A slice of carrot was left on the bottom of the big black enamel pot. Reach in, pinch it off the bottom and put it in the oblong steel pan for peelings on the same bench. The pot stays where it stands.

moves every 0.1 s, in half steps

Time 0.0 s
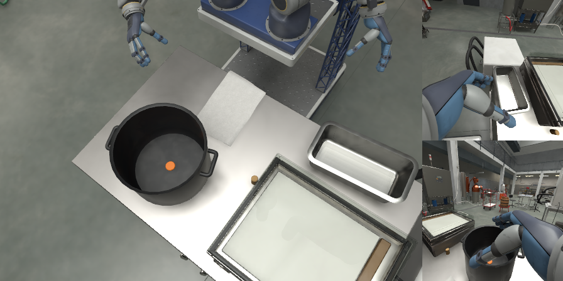C565 R440696410562562452459473413081t513490603i518589604m503590605r489590602e468626498 L586703394453564440412465532081t513510603i518411604m503411605r489410602e540622484

R501498503 L501498503
Rm500499500
Ri498500500m500484499r500491501
Ri496500500m500463488r500464495 L502500501
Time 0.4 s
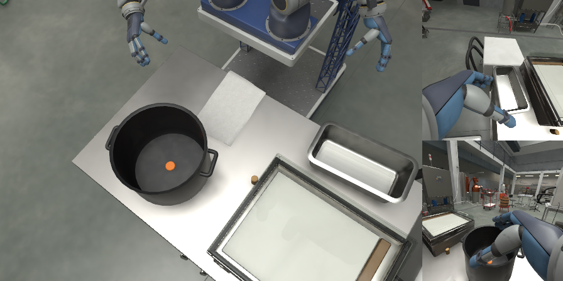C565 R440696410562562452459474413081t513490603i517589604m503579605r489583603e468626498 L586702394453564440412465532081t513510603i518411604m503411605r489410602e540622484

Ri496500500m501454468r502447472
Rm502466464r502458456
Rm501485474r502482465
Rr501497483
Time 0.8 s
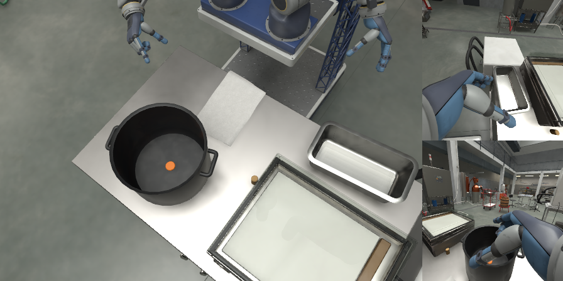C565 R440696410562562452459474413060t513489603i513588604m505537567r491534561e468626498 L586703394453564440412465532081t513510603i518411604m503411605r489410602e540622484

Rm500499494r500499494
Rt500501500i499498500r500500495
R500504491503500504500t500508501i499491499
R499514472509500509500t500512496i500488492
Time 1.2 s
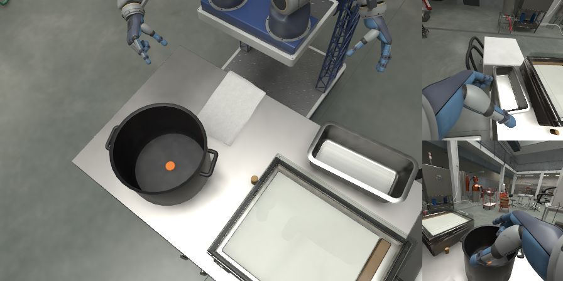C565 R440697408561564453459474412051t513495604i512580605m505536563r491533556e468627497 L586703394453564440412465532081t513510603i518411604m503411605r489410602e540622484

R499528452515500515500t500514490i500489489
R495538434519500519500t500512487i500492488m500500499
R493546421523500524500t500508498i500496500
R494550415526500528500t500501498i500498497
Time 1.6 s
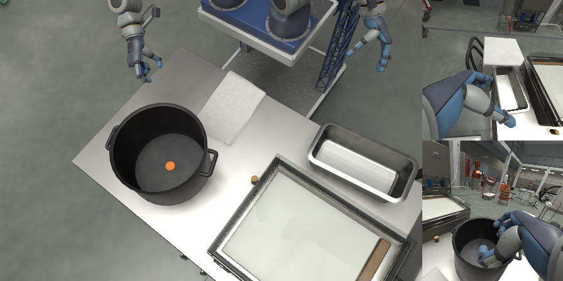C565 R438706393550579464463482409032t513509595i513570596m505536562r491533555e464630489 L586703394453564440412465532081t513510603i518411604m503411605r489410602e540622484

R495554413526500528500t500502499i501497498
R496558416526500528500t500509497i501490496m500500498r500500498
R496564420526500528500t500501496i500501498m501500500r500501500
R496570423526500528500t499498497m500500501r500500501
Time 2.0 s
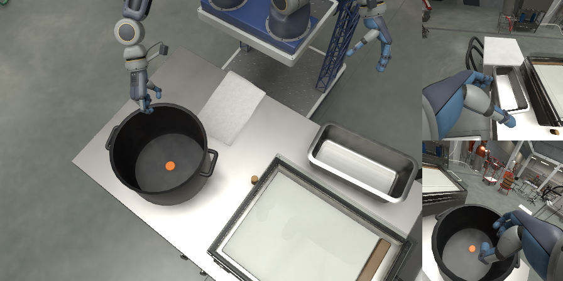C565 R436720376533593482466493406026t513513592i513565591m505536562r491534555e462638473 L586703394453564440412465532081t513510603i518411604m503411605r489410602e540622484

R497576430526500528500m500500501r500500501
R499582436527500530500t500498500
R498588444525500530500
R501594453526500528500
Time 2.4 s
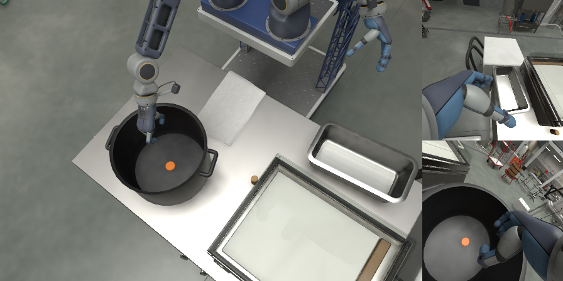C565 R435739363513599500466505406030t513510591i513569591m505536562r492534556e470651452 L586703394453564440412465532081t513510603i518411604m503411605r489410602e540622484

R499598461520500522500
R501602469513500514500
R497602480507500508500
R498598487e495568463
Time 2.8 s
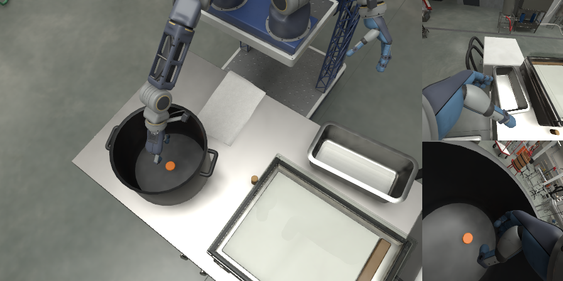C565 R434761357503599510466511407030t513510591i513569591m505536562r492534556e474668438 L586703394453564440412465532081t513510603i518411604m503411605r489410602e540622484

R499586493
R501574498
R500554500
R501540503
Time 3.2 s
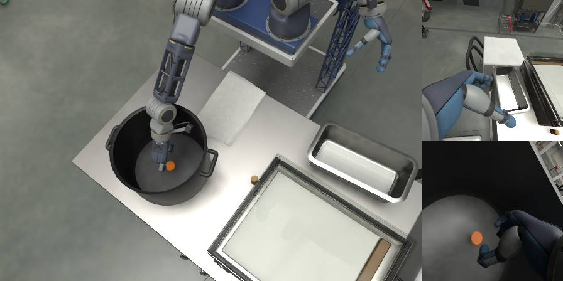C565 R434776356503599510466510407030t513510591i513569591m505536562r492534556e472678433 L586703394453564440412465532081t513510603i518411604m503411605r489410602e540622484

R501524503
hold
hold
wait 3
R501496503
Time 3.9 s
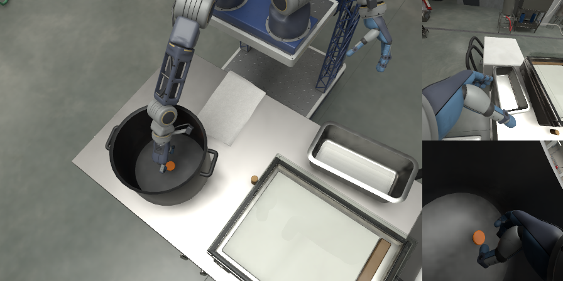C565 R434778356503599510466510407030t513510591i513569591m505536562r492534556e471680433 L586703394453564440412465532081t513510603i518411604m503411605r489410602e540622484

hold
R501496503
hold
hold
R497518501
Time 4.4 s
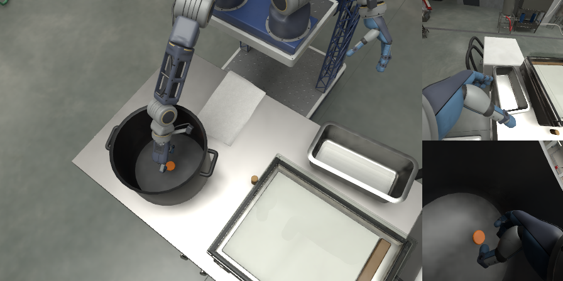C565 R434778356503599510466510407030t513510591i513569591m505536562r492534556e471680433 L586703394453564440412465532081t513510603i518411604m503411605r489410602e540622484

R494540499
R491548500
R494542499
R497534501
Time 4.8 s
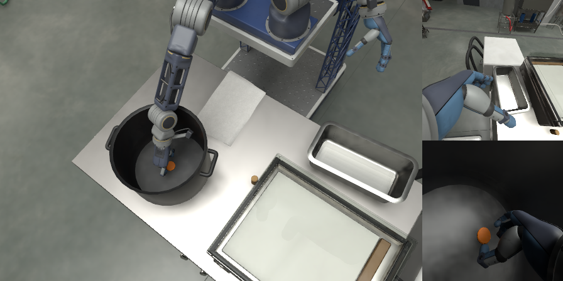C565 R433787356503599510466510407030t513510591i513569591m505536562r492534556e468687431 L586703394453564440412465532081t513510603i518411604m503411605r489410602e540622484

R500524500
R500512500
R501508503
hold
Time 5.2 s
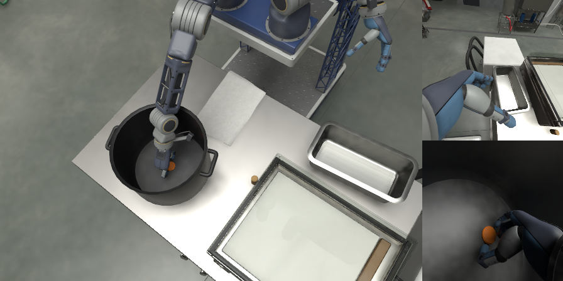C565 R433791355503599510466510407030t513510591i513569591m505536562r492534556e467690431 L586703394453564440412465532081t513510603i518411604m503411605r489410602e540622484

hold
Ri500500501
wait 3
Rt500503499i500495500
Rt500504499
Rt500505499i500495500
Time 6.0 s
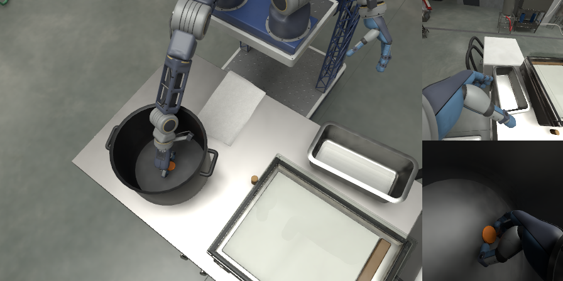C565 R433791356503599509466510406028t513511591i513566591m505536562r492534556e467690431 L586703394453564440412465532081t513510603i518411604m503411605r489410602e540622484

Rt501505500i501495500
Ri501495500
Ri500495500
Ri500496500
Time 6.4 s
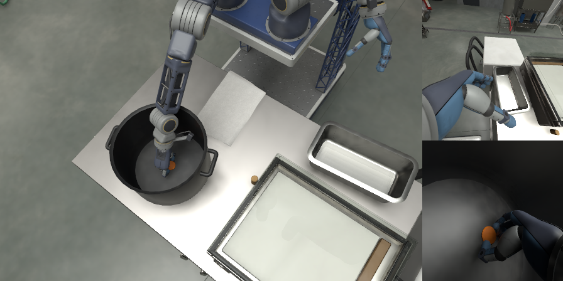C565 R433791356503599510466510407019t514517591i514559591m505536562r492534556e467690431 L586703394453564440412465532081t513510603i518411604m503411605r489410602e540622484

Rt500498500i500500501
Rt499500499i500499499m500500499r500500499
R502500501t500502499i501497498m500500497r500500497
Rt500505499i501495498
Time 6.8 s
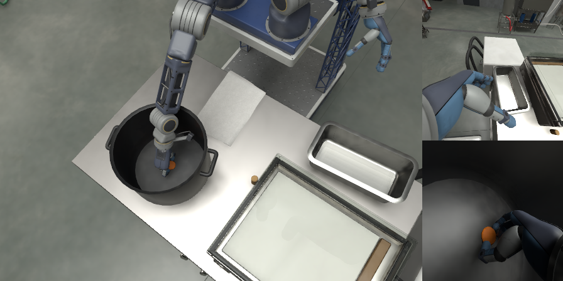C565 R433791356503599510466510407019t514516590i514558591m505536561r492534554e467690431 L586703394453564440412465532081t513510603i518411604m503411605r489410602e540622484

Ri500496500m500500497r500500498
Rt500503500m500500497r500500498
Ri501495499r500500498
Rm500500497r500500498
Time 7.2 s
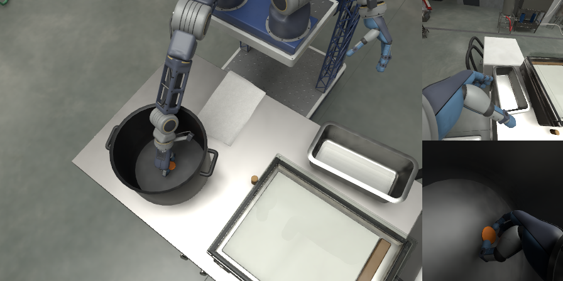C565 R433791356503599510466510407017t514518591i514558592m505536558r492534552e467690431 L586703394453564440412465532081t513510603i518411604m503411605r489410602e540622484

hold
Rt500502499r500501498
Rm500501498
hold
R500498500
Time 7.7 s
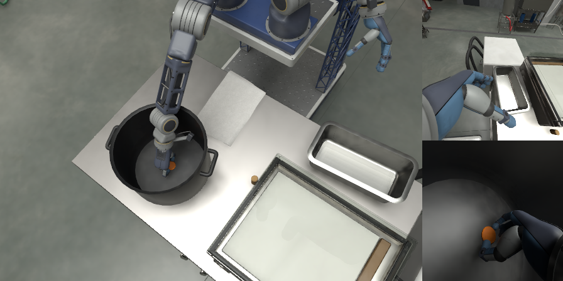C565 R433791356503599510466510407017t514518591i515558592m505537554r492535549e467690431 L586703394453564440412465532081t513510603i518411604m503411605r489410602e540622484

R500488500
R501474503
R501448503
R502426501499498497500
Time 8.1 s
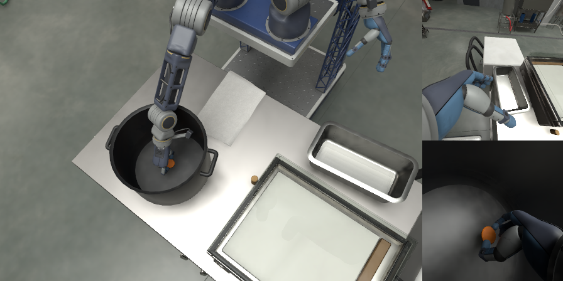C565 R433786356503599510466510407017t514518591i515558592m505538554r492535549e468686432 L586703394453564440412465532081t513510603i518411604m503411605r489410602e540622484

R502402501496496491500
R503390504493496483500
R503384504490494476500
R504384502487490470500
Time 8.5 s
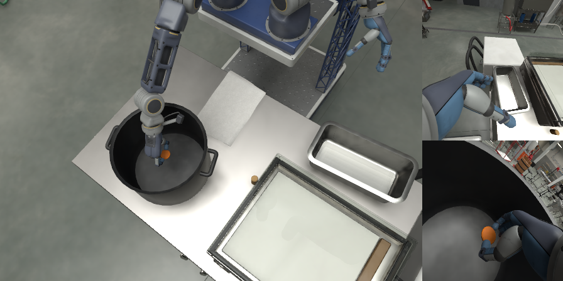C565 R434764356514599505470509405017t514518591i515558592m505538554r492535549e464672439 L586703394453564440412465532081t513510603i518411604m503411605r489410602e540622484

R501384503487490466500
R502386501485490465500e460466540
R509386500485488465500
R517390502485488465500
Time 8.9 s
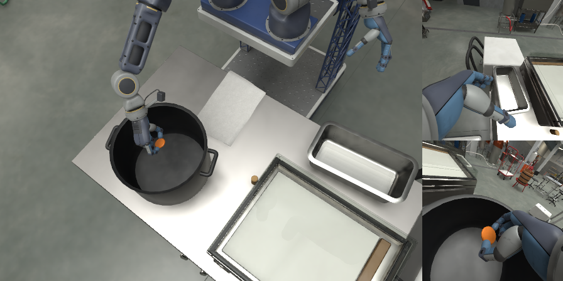C565 R436736355541591496481505402017t514518591i515558592m505538554r492535549e455663448 L586703394453564440412465531081t513510603i518411604m503411605r489410602e540622484

R531394501485490465500
R548404499485490465500
R570420497485488465500
R589440496487490466500
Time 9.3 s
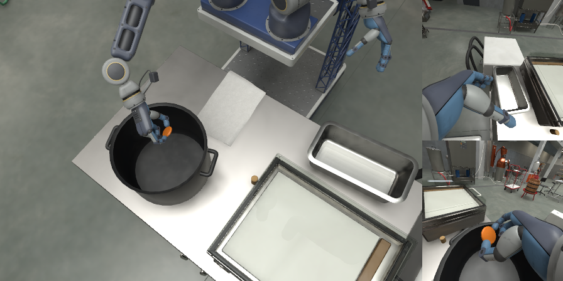C565 R449717354564577491490498401017t514518591i515558592m505538554r492535549e452659454 L586703394453564440412465532081t513510603i518411604m503411605r489410602e540622484

R601460494487492470500
R608478495490492476500
R610494494492494485500
R613504493496498491500e533486493
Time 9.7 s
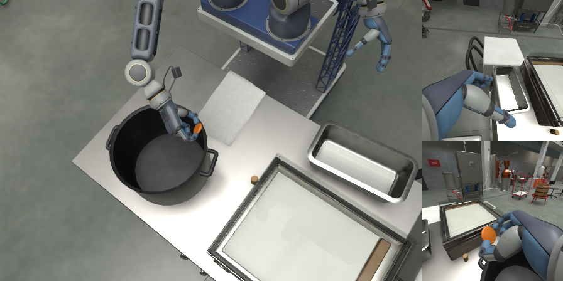C565 R472713353575565490493492401017t514518591i515558592m505538554r492535549e455655455 L586703394453564440412465532081t513510603i518411604m503411605r489410602e540622484

R615510494
R615510494
R613510493
R615510494
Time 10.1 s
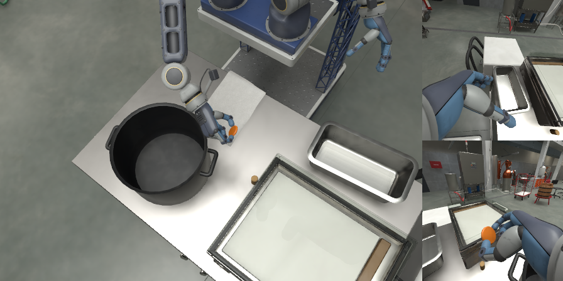C565 R496716351576565490493492401017t514518591i515558592m505538554r492535549e463652453 L586703394453564440412465532081t513510603i518411604m503411605r489410602e540622484

R615510494
R615510494499500502500
R613510493
R612510495
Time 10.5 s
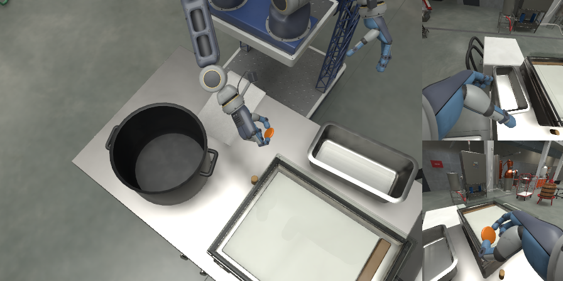C565 R521719349575565490493492401017t514518591i515558592m505538554r492535549e471653450 L586703394453564440412465532081t513510603i518411604m503411605r489410602e540622484

R612510495
R615508494501500503500
R615508494
R615510494e554524472
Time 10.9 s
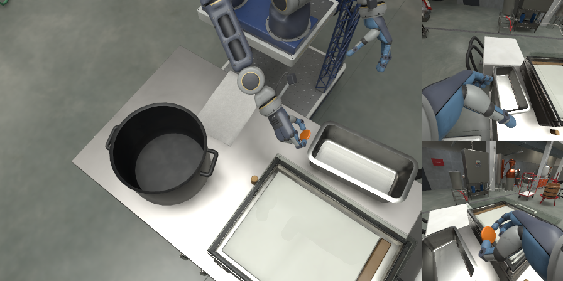C565 R545721347574566490494492400017t514518591i515558592m505538554r492535549e480656445 L586703394453564440412465531081t513510603i518411604m503411605r489410602e540622484

R611512492
R613512493
R610520494e526556460
R603530495e518574455
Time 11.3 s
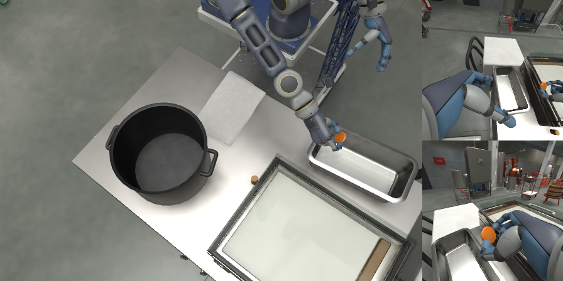C565 R569726346574566491494493400017t514518591i515558592m505538554r492535549e490665438 L586703394453564440412465532081t513510603i518411604m503411605r489410602e540622484

R594540490e527582455
R594554494499500502500e543584462
R584570496e548588467
R573578496e552582476
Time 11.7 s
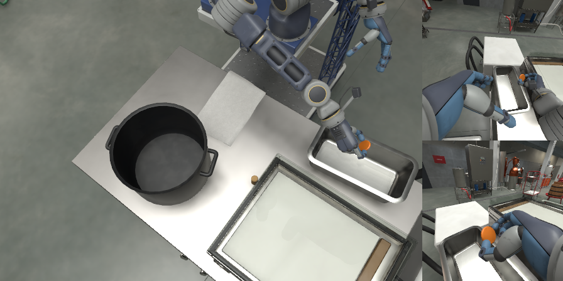C565 R588739344574567490494493400017t514518591i515558592m505538554r492535549e498682430 L586703394453564440412465532081t513510603i518411604m503411605r489410602e540622484

R557576497e545574484
R544568499e536568488
R530552500500500500500e525554491
R521536500
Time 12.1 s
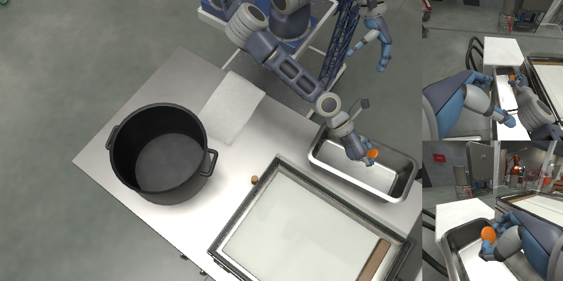C565 R596753344574567490494493400017t514518591i515558592m505538554r492535549e506696427 L586703394453564440412465531081t513510603i518411604m503411605r489410602e540622484

R511518501
hold
hold
R501514503500500504500
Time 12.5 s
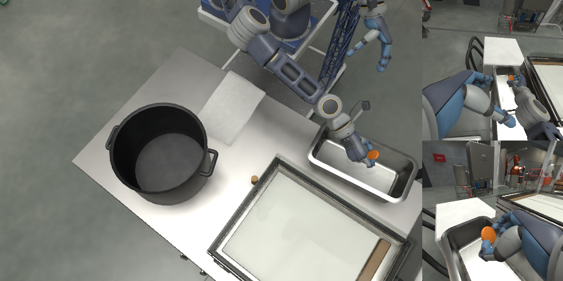C565 R597755344574567490494492400017t514518591i515558592m505538554r492535549e507699427 L586703394453564440412465531081t513510603i518411604m503411605r489410602e540622484

R502534501500500512500
R504554502502500517500
R504564502503500520500
R503570504504500523500
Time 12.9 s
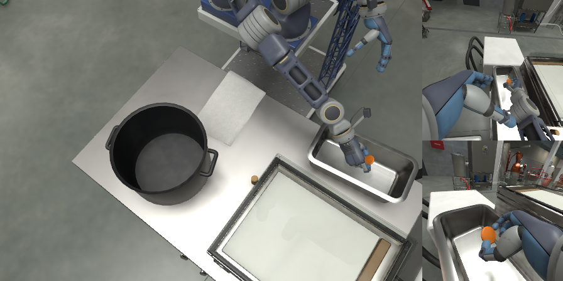C565 R597768344565576492495494400017t514518591i515558592m505538554r492535549e516701428 L586703394453564440412465532081t513510603i518411604m503411605r489410602e540622484

R504568502502500522500
R502564501501500519500
R501558503501500514500
R499548502
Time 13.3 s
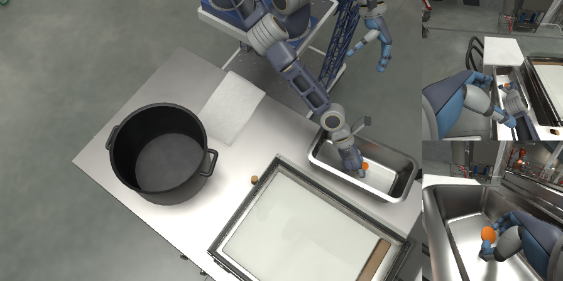C565 R597781344555583493496495400017t514518591i515558592m505538554r492535549e522711429 L586703394453564440412465532081t513510603i518411604m503411605r489410602e540622484

R501540503501500503500
R502530501499500502500
R502520501
R499510502
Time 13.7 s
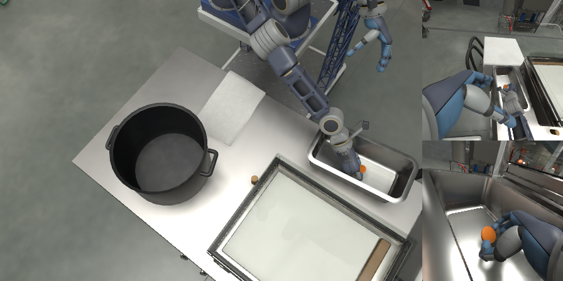C565 R597788344554584493496494400017t514518591i515558592m505538554r492535549e524717430 L586703394453564440412465531081t513510603i518411604m503411605r489410602e540622484

hold
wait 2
Rt500501499i500498499
Rt499500500i500499500
Rt500498500i500502500
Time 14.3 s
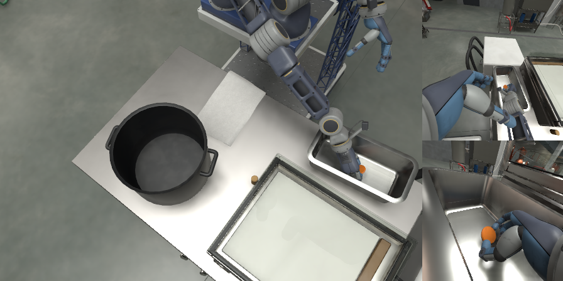C565 R597788344554584493496494400018t514518591i514558592m505538554r492535549e524718430 L586703394453564440412465532081t513510603i518411604m503411605r489410602e540622484

Rt500495501i500504500
Rt500491500i499511500m500500502r500500502
Rt499494500i499508500m500499505r500499504
Rt499498499m500500505r500499505
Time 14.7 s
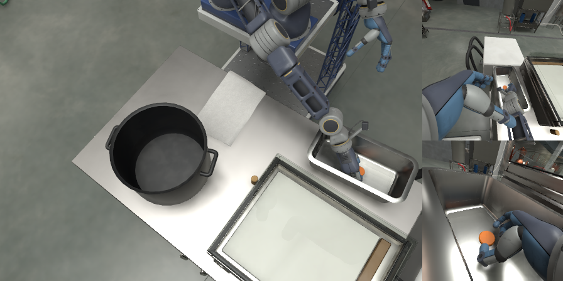C565 R597788344554584493496494400029t514510591i514567592m505537556r492534551e524718430 L586703394453564440412465532081t513510603i518411604m503411605r489410602e540622484

Rm500500505
R502488501m500500504r500500502
R502468501r500500502
R499442502
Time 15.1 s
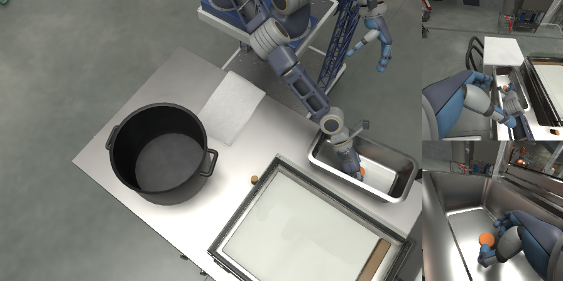C565 R597785344554584493496494400029t513511591i513568592m505537562r492534555e524716430 L586703394453564440412465532081t513510603i518411604m503411605r489410602e540622484

R499418502501500498500m500500501
R497404505499500493500t500494506i499509509
R494396511498500483500t500489512i499518513
R487400516496500477500t500483511i500516509e453410502
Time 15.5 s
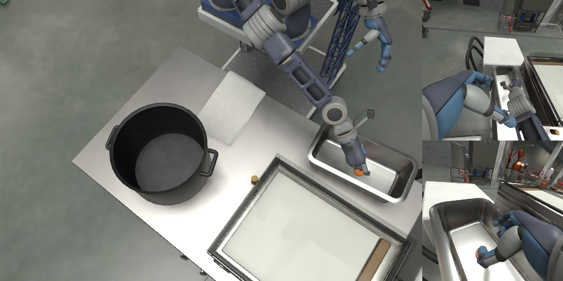C565 R597766344559580492495494400040t513505597i512579602m505537562r492534556e518699429 L586703394453564440412465532081t513510603i518411604m503411605r489410602e540622484

R484410525497500476500t499485506e437432495
R481420531498500478500t501490501i500503499e421456491
R481428531499500481500t500496500i500503500e415474493
R482440529498500483500e423488495
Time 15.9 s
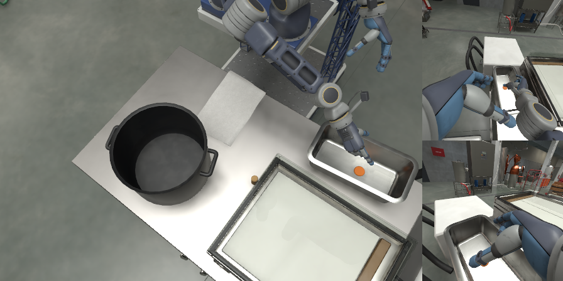C565 R594750349570571491494493400059t513490603i513588604m505537562r492534556e503688428 L586703394453564440412465532081t513510603i518411604m503411605r489410602e540622484

R487456525499500486500
R489470519499498490500
R496484511
hold
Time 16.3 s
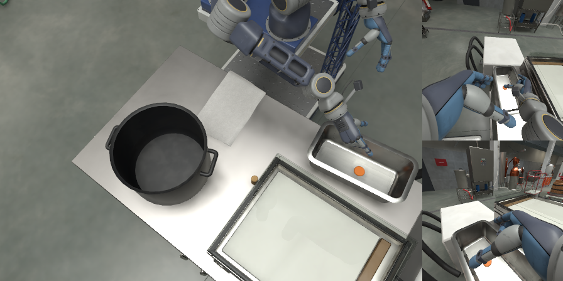C565 R591742353576564490494492400061t513489603i513589604m505537562r492534556e494687428 L586703394453564440412465532081t513510603i518411604m503411605r489410602e540622484

hold
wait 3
R501500503
hold
hold
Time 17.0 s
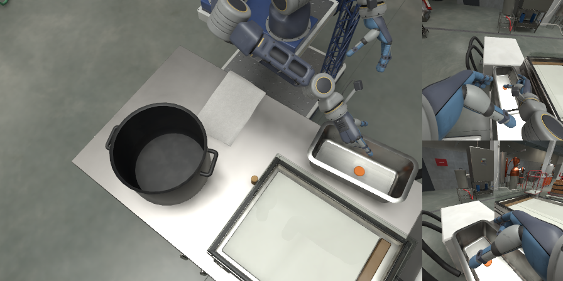C565 R591742353576564491494492400061t513490603i513589604m505537562r492534556e494687428 L586703394453564440412465532081t513510603i518411604m503411605r489410602e540622484

hold
hold
hold
hold
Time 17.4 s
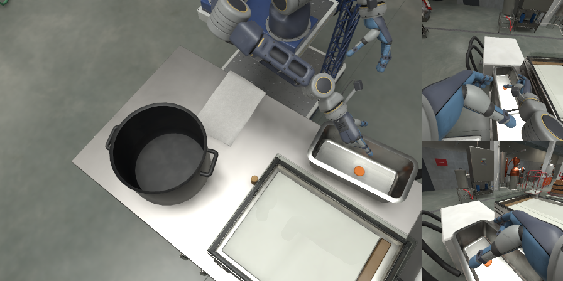C565 R591742353576564491494492400061t513490603i513589604m505537562r492534556e494687428 L586703394453564440412465532081t513510603i518411604m503411605r489410602e540622484

hold
hold
hold
hold
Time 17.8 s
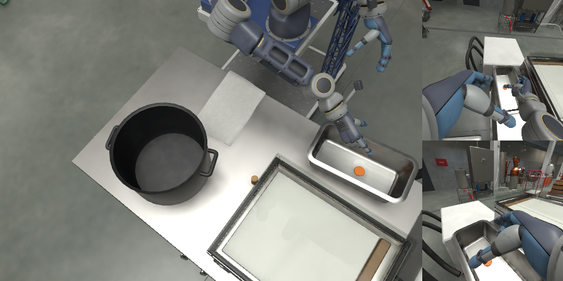C565 R591742353576564491494492400061t513490603i513589604m505537562r492534556e494687428 L586703394453564440412465532081t513510603i518411604m503411605r489410602e540622484

done
